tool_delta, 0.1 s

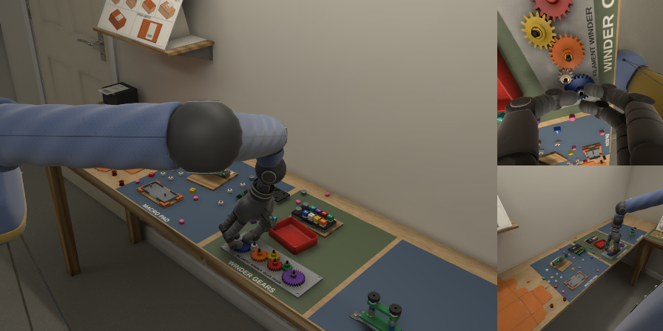R -12 874 1142, -28 95 14, -84 -17 -51, 5, tips 0 -15 159, 15 15 160, -15 9 159. Base. Camera 1699, 1 49 87, 100 -1 0

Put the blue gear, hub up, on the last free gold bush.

R500500500500500500497t500502500i500499500m500500500 B500500500
